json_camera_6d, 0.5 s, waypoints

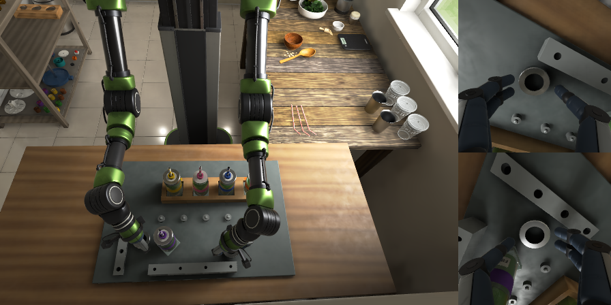R -297 283 865, -6 51 86, -67 -66 34, 64, tips 0 -41 145, 12 40 147, -12 40 146. L 8 316 867, -6 51 86, -92 30 -24, 64, tips 0 41 145, 12 -40 146, -12 -40 146. Base. Camera 1808, 6 -51 -86
{"right": {"position": [-0.297, 0.283, 0.865], "rotation": [-0.736, 0.558, -0.383, -0.674, -0.656, 0.340], "gripper": 0.064, "thumb": [0.000, -0.041, 0.145], "index": [0.012, 0.040, 0.147], "middle": [-0.012, 0.040, 0.146]}, "left": {"position": [0.008, 0.316, 0.867], "rotation": [0.384, 0.807, -0.448, -0.921, 0.302, -0.245], "gripper": 0.064, "thumb": [0.000, 0.041, 0.145], "index": [0.012, -0.040, 0.146], "middle": [-0.012, -0.040, 0.146]}, "base": [0.000, 0.000, 0.000]}

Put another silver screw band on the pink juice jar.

{"right": {"position": [-0.298, 0.296, 0.885], "rotation": [-0.738, 0.559, -0.379, -0.673, -0.655, 0.343], "gripper": 0.064, "thumb": [0.000, -0.041, 0.145], "index": [0.012, 0.040, 0.147], "middle": [-0.012, 0.041, 0.146]}, "left": {"position": [0.006, 0.329, 0.887], "rotation": [0.384, 0.806, -0.450, -0.921, 0.302, -0.245], "gripper": 0.064, "thumb": [0.000, 0.041, 0.145], "index": [0.012, -0.041, 0.146], "middle": [-0.012, -0.041, 0.146]}, "base": [0.000, 0.000, 0.000]}
